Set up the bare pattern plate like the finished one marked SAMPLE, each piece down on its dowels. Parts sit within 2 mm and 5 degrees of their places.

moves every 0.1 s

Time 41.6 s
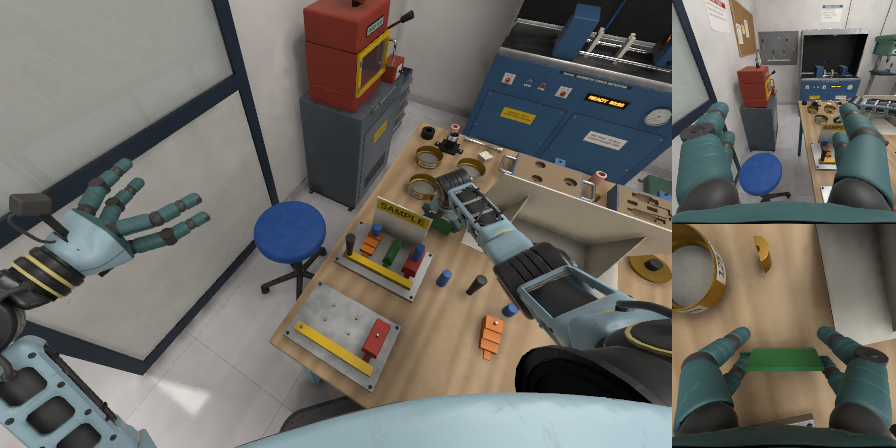C554 R582673381526593527573500432069t519457631i519543631m481547630r481454630e574598293 L435574317549507587587502451112t519566631i519434631m481434631r481566631e445618223

Rm500493500r500507500
Rm500492500r500507501
Rr500508501
Rm500491500
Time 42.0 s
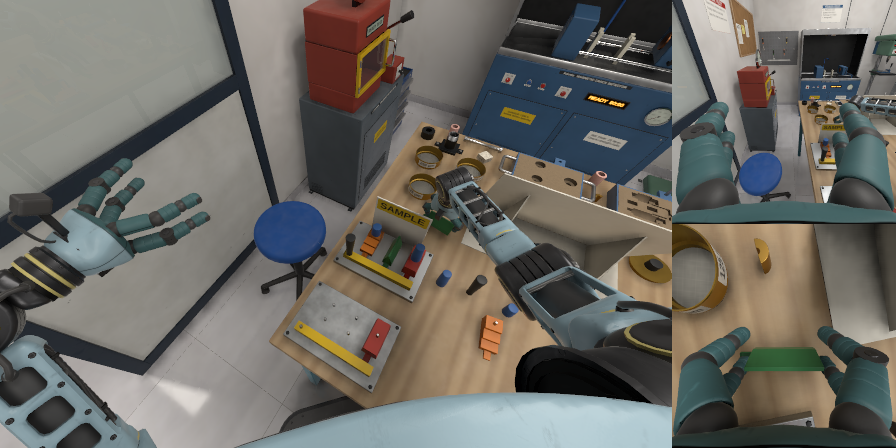C554 R582672381526593527573500432069t519457631i519543631m481546630r481454631e574598292 L435574317549507587587502451112t519566631i519434631m481434631r481566631e445618223

Rr500509501
R500492499t500498500i500502500m500492501r500508501
R500480499
R500466499
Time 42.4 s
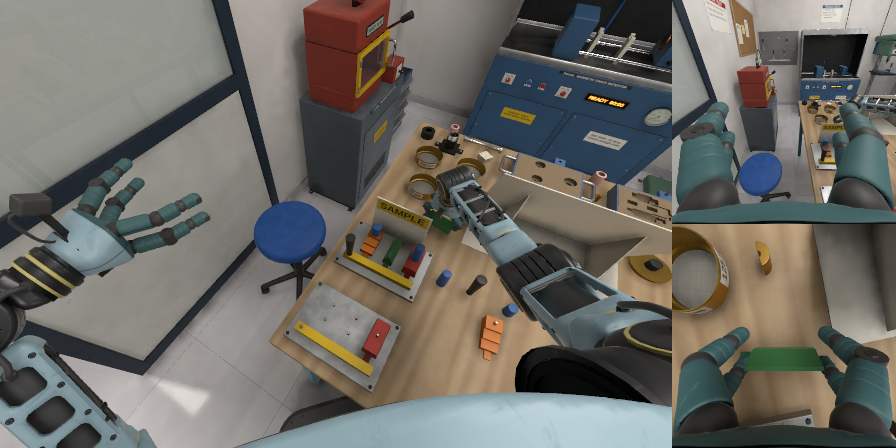C554 R582670381526593527573500432072t519456631i519544631m481546631r481454631e575598292 L435574317549507587587502451112t519566631i519434631m481434631r481566631e445618223

R500454499
R500446498m500491501r500509500e520493497
R500442499
R499441498
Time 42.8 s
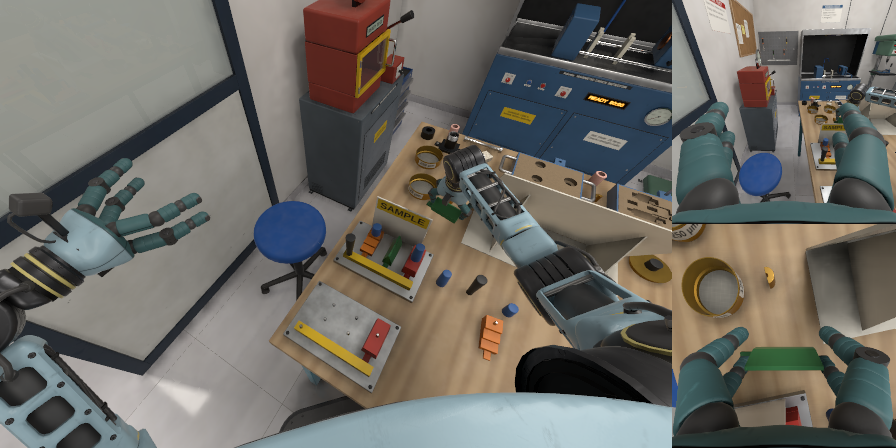C554 R582654381526593528573500432073t519455631i519545631m481546631r481454631e581597290 L435574317549507587587502451112t519566631i519434631m481434631r481566631e445618223

R499441498
R500441498r500509500
R500441499m500490500
R498441497500499500500r500510500
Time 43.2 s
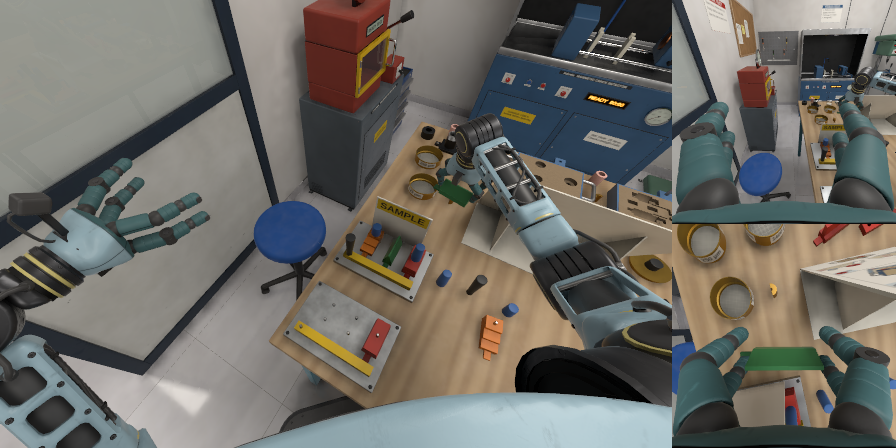C554 R582635381525593528573500432073t519455631i519545631m481546631r481454631e585593291 L435574317549507587587502451112t519566631i519434631m481434631r481566631e445618223

R496441495500497500500e508485508
R490449488500493500500r500510499e511489502
R480463478500487500500m500489500
R472482469499482500500
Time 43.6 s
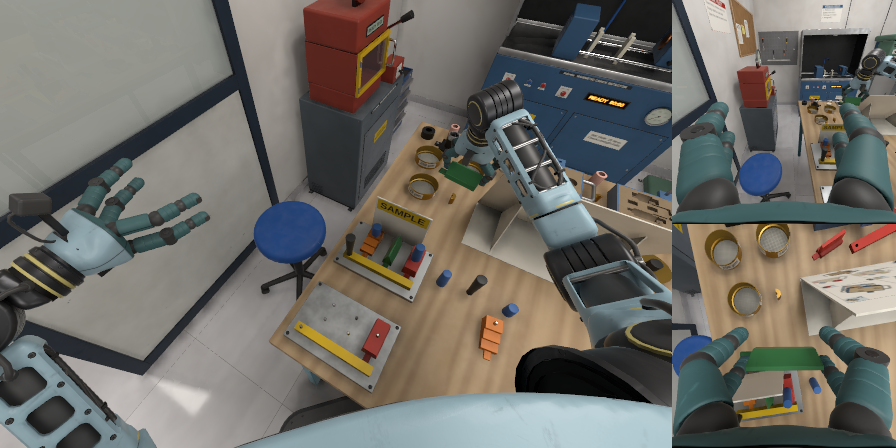C554 R579619378523593530578501437073t519455631i519545631m481546631r481454631e588590291 L435574317549507587587502451112t519566631i519434631m481434631r481566631e445618223

R467501464499478500500m500489499
R465513462499476500500
R464520461499476500500m500489499r500511500
R464522461500476500500
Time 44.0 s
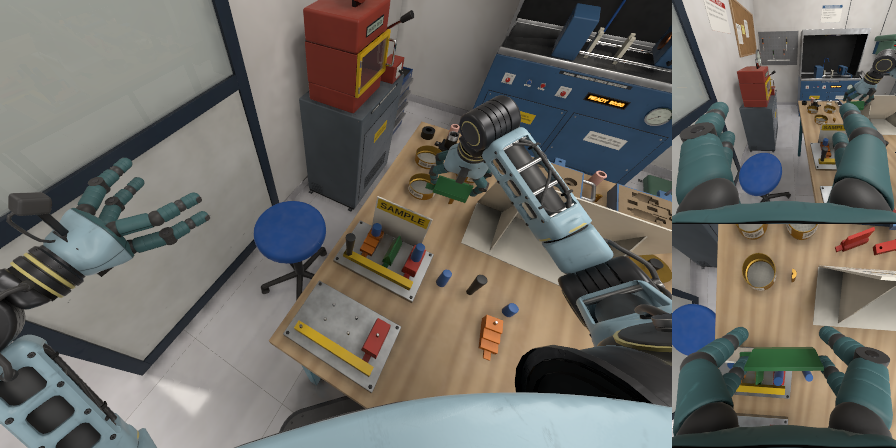C554 R568621367516593534591500458073t519455631i519545631m481546631r481454630e593594283 L435574317549507587587502451112t519566631i519434631m481434631r481566631e445618223

R463523461500475500500m500489500e513507473
R463523461500475500500r500512501e513504474
R463523460499475501500
R463523460499475501500m500488500
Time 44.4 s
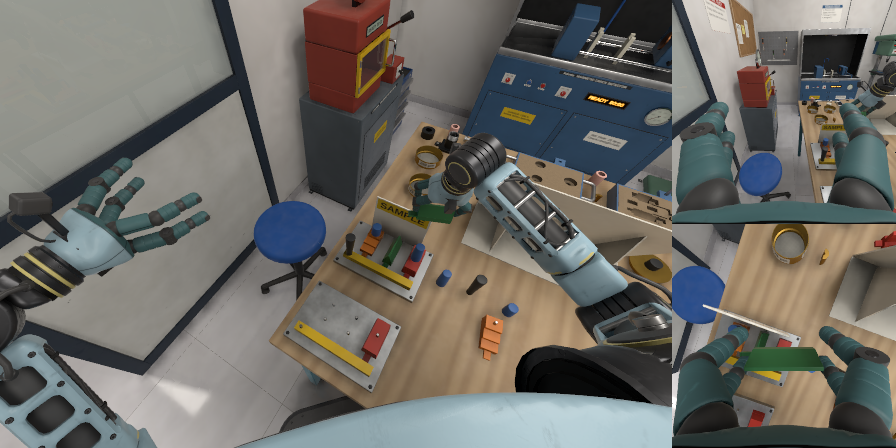C554 R556628355506592538599499485073t519455631i519545631m481546631r481454631e597596274 L435574318549507587587502451112t519566631i519434631m481434631r481566631e445618223

R463523461499475501500
R464523461499476500500r500513500
R464523461500476500500
R464523462500476500500
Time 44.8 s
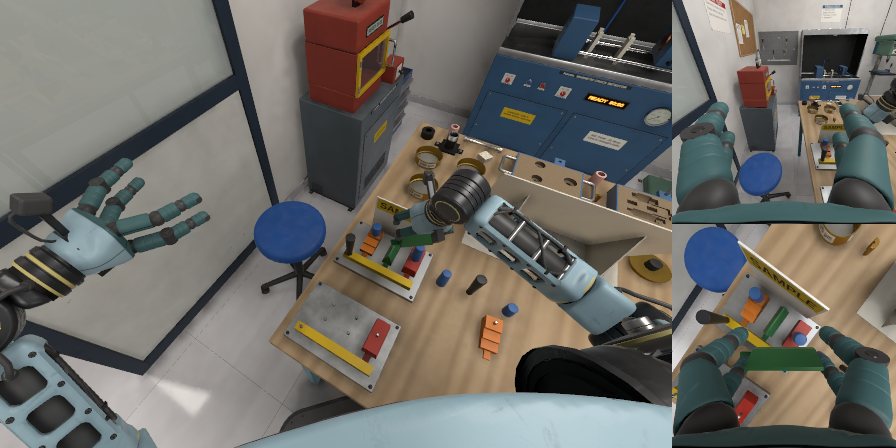C554 R544636343496593538599499512073t519455631i519545631m481545631r481454631e599597268 L435574318549507587587502451112t519566631i519434631m481434631r481566631e445618223

R464523462500475501500
R464522462499475501500m500488501r500514500e503501491
R464522461499475501500e502501493
R464522462500476500500m500487501
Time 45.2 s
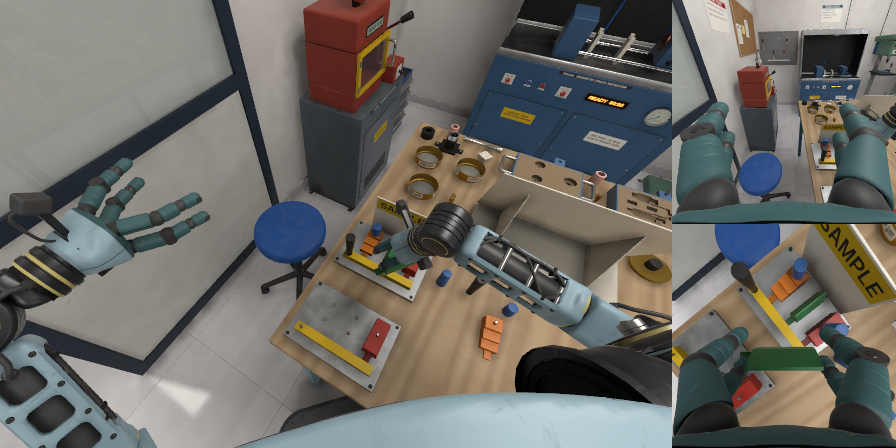C554 R532644331486593535592499540073t519455631i519545631m481546631r481454631e600598264 L435574318549507587587502451112t519566631i519434631m481434631r481566631e445618223

R464522462500476500500
R464522462500476500500
R464522462500475501500
R464522462500475501500m500486500
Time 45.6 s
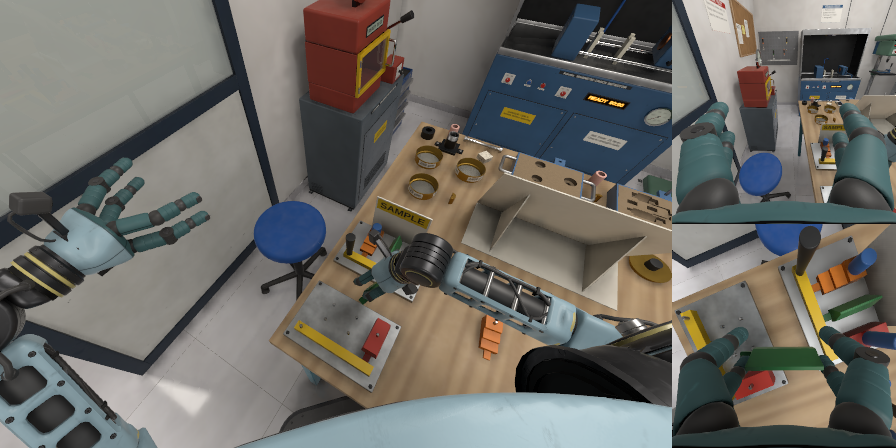C554 R520651318477593530578499563073t519455631i519545631m481546631r481454631e598600262 L435574318549507587587502451112t519566631i519434631m481434631r481566631e445618223

R464522462499476501500r500514499
R467524464499477500500
R470526468500480500500m500486499
R478528476500485500500
